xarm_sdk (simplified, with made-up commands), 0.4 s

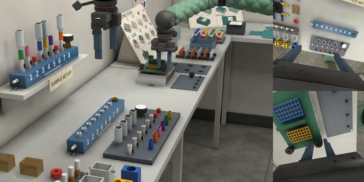R 681 -112 91, 0 0 -100, -100 5 0, 34. L 693 556 329, 0 0 -100, 0 -100 0, 110. Base. Camera 195 1803 678, 29 -90 -34, -95 -31 0
right.set_servo_cartesian([680.9, -111.7, 91.0, -179.8, -0.1, -92.8])
right.set_gripper_position(264)
left.set_servo_cartesian([692.7, 555.9, 328.9, 179.9, 0.0, 0.0])
left.set_gripper_position(850)
base.move(0.0, 0.0, 0.0)

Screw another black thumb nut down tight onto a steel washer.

right.set_servo_cartesian([681.3, -111.8, 90.7, -180.0, -0.1, -42.4])
left.set_servo_cartesian([692.7, 556.2, 328.6, 180.0, 0.0, 0.0])
